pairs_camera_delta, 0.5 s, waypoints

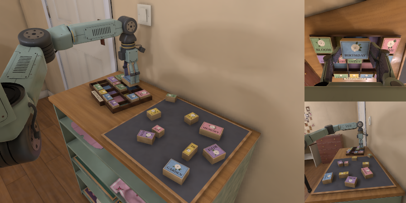R -108 -120 983, 0 84 54, 56 44 -70, 75. Base. Camera 494, 0 -84 -53

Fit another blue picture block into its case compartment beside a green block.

position x=+0 y=+15 z=+10 rotation rx=+0.0 ry=+0.0 rz=+0.0 grip=-10 | base forward=+0 left=+0 turn_left=+0.0
